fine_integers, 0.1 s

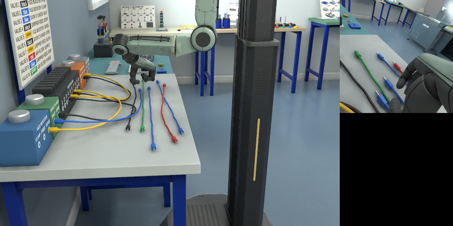R 346 -210 897, 9 -25 -96, -84 -54 7, 12, tips 22 34 129, 23 79 130, 8 52 90, -14 48 79. Base. Camera 275 1443 1357, -3 -94 -35, -100 4 -1
34570,-21015,89665,25896,-14015,2929,1224,2200,3438,12853,2310,7914,13041,799,5229,8957,-1355,4815,7930,0,0,0

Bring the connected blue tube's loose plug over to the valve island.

34871,-21507,88855,25709,-14525,2940,1235,2202,3420,12856,2276,7858,13030,796,5232,8907,-1357,4815,7876,-5,0,3
